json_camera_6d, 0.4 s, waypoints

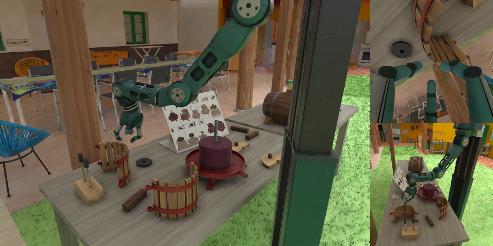R -261 61 1121, -33 72 61, -87 -49 11, 40, tips 0 -29 153, 24 14 152, -24 14 152. Base. Camera 619, -1 -94 -34
{"arm": {"position": [-0.261, 0.061, 1.121], "rotation": [-0.374, 0.495, -0.785, -0.867, -0.487, 0.106], "gripper": 0.040, "thumb": [0.000, -0.029, 0.153], "index": [0.024, 0.014, 0.152], "middle": [-0.024, 0.014, 0.152]}, "base": [0.000, 0.000, 0.000]}

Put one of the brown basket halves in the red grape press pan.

{"arm": {"position": [-0.265, 0.103, 1.136], "rotation": [-0.372, 0.489, -0.789, -0.870, -0.480, 0.113], "gripper": 0.041, "thumb": [0.000, -0.027, 0.153], "index": [0.023, 0.013, 0.152], "middle": [-0.024, 0.014, 0.152]}, "base": [0.000, 0.000, -0.001]}
